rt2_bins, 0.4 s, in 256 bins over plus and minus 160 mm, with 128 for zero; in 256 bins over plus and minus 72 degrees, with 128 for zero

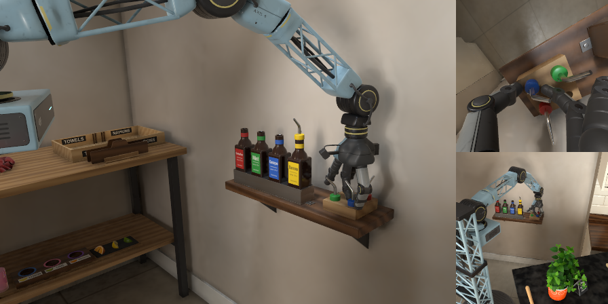R 933 16 875, 1 1 -100, 19 98 1, 36, tips 0 -31 176, 30 121 160, 0 28 178, -30 121 160. Base. Camera 282 -869 1301, 30 92 -26, 95 -32 -5

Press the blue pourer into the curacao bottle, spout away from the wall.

0 128 128 128 128 128 128 244 128 151 117 128 123 133 128 94 109 128 123 133 128 128 128
